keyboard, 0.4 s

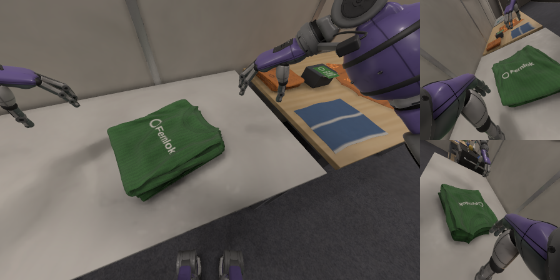R 147 251 348, 0 100 0, -94 0 35, 90, tips 15 -6 124, 21 99 126, 4 99 125, -12 100 122. L -413 253 275, 0 100 0, -67 0 -74, 89, tips 15 6 125, 21 -99 126, 4 -99 125, -12 -100 122. Base. Head 0 54. Camera 1274, 0 81 59, 100 0 0

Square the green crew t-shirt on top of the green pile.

esc
